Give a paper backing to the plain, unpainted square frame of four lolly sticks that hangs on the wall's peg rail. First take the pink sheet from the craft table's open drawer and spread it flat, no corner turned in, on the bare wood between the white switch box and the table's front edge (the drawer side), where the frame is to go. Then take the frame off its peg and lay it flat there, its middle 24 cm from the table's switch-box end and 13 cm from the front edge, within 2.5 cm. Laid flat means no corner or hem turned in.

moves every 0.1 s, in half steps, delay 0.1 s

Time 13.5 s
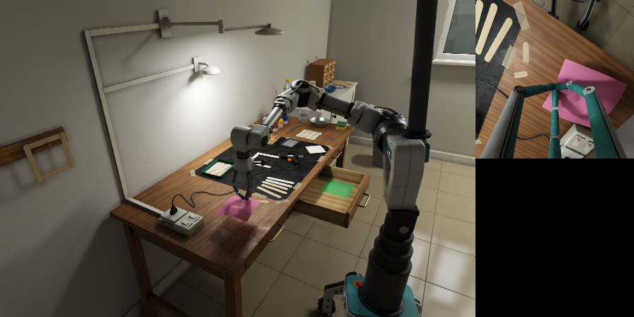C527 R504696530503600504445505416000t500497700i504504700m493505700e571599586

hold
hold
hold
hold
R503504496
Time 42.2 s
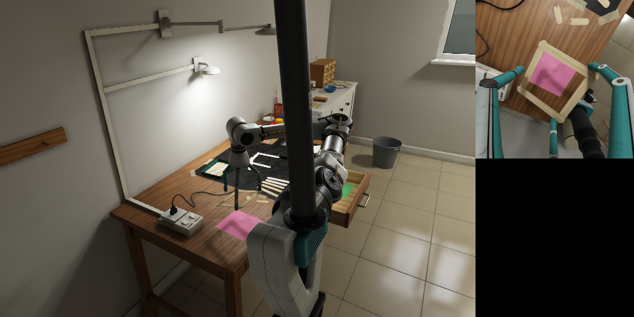C527 R498683513500600500578500437155t500422701i576540700m423541700e590614515

hold
hold
hold
hold
hold
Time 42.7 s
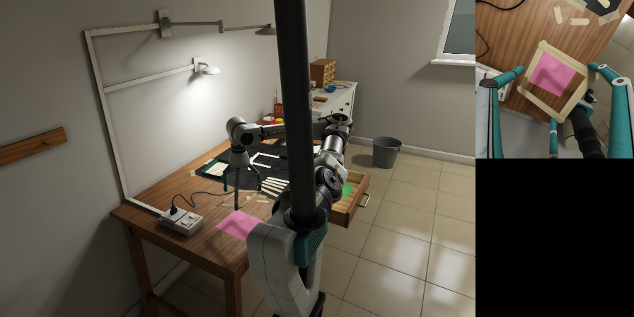C527 R498683514500600500578500437155t500422701i576540700m423541700e590614515

hold
hold
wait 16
R498512496502500502500
R496530497504498503500
R493554495507498505500
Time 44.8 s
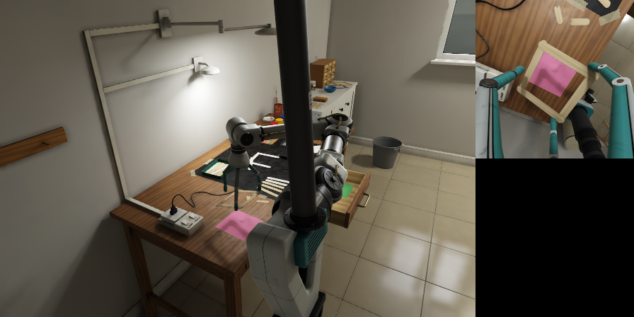C527 R498685513499600501578501438155t500422701i576540700m423541700e590615515

R493570495507498509500
R491578495507498511500
R493580493507498511500
R501580490507500507500
R508578485
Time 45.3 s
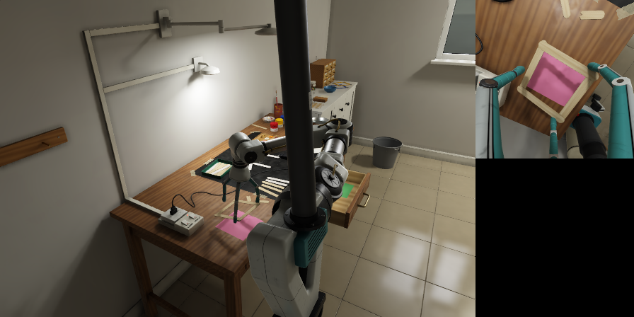C527 R496700513493600506579509439155t500422701i576540700m423541700e592620514

R514572484502500502500e515528492
R512562486e513526492
R511550491
R505536493
R503520496
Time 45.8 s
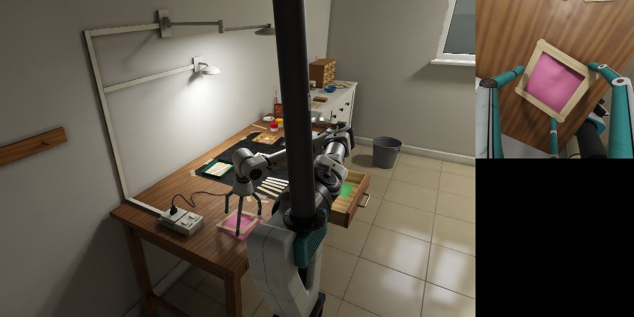C527 R498713511493600506579510439155t500422701i576540700m423541700e593624514

hold
hold
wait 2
Rt500499499i490498502m511498502
Rt500490498i498503500m503503500
Rt500478494i510510496m491509496
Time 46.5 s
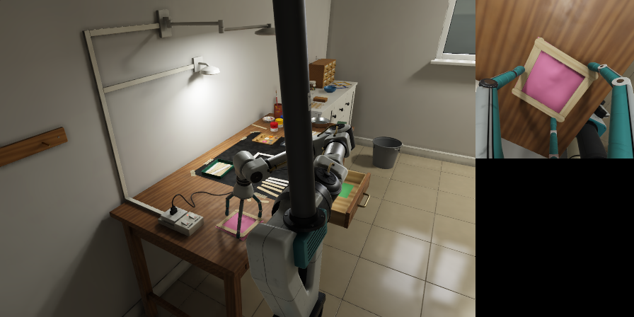C527 R498715511492600506579510439158t500419701i577540699m423541700e593624514

Rt500475493i515513494m485512494
Rt500482494i515511494m485510494
Rt500492497i508505496
Ri502501499m498502499
hold
hold
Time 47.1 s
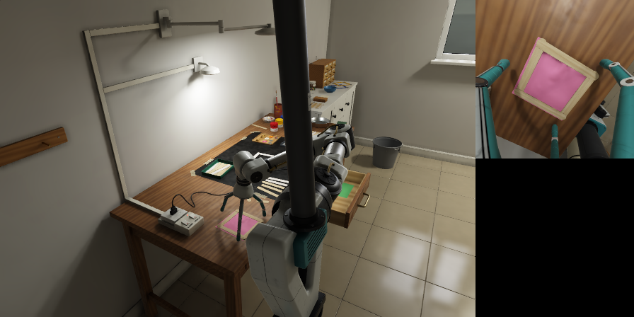C527 R498715511492599506579510439175t500393693i592553693m407554693e593624514

hold
R500492496
R500476496
R500452496
R502422498
R502400498
R502390498
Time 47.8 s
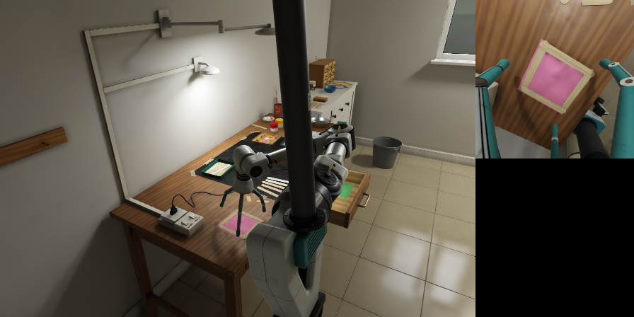C527 R498704511492599507579510439175t500393693i592553693m407554693e595624513

R500390496
R500398496
R500416496
R502446498
R502472498
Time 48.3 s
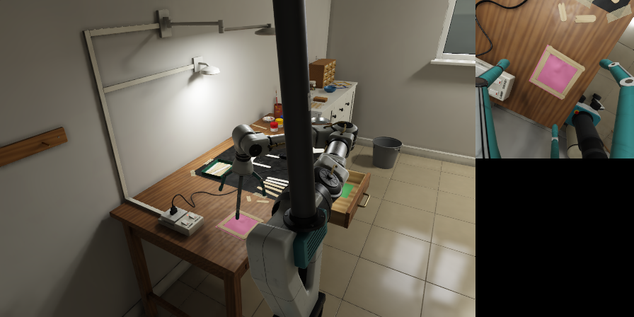C527 R498686511492599507579510439175t500393693i592553693m407554693e595621513

hold
hold
hold
hold
hold
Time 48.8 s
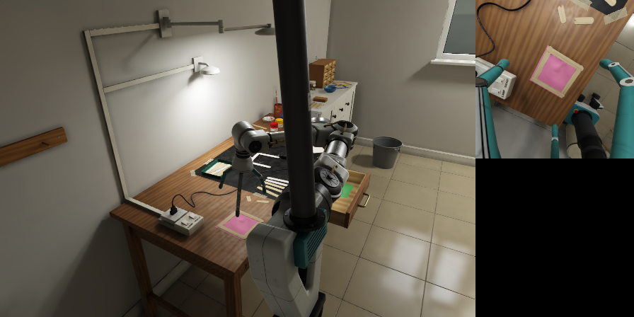C527 R498685511492600506579510439175t500393693i592553693m407554693e595621513

hold
hold
hold
hold
hold
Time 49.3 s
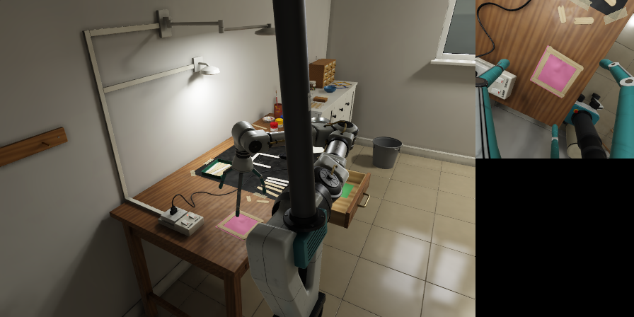C527 R498685511492600506579510439175t500393693i592553693m407554693e595621513

done
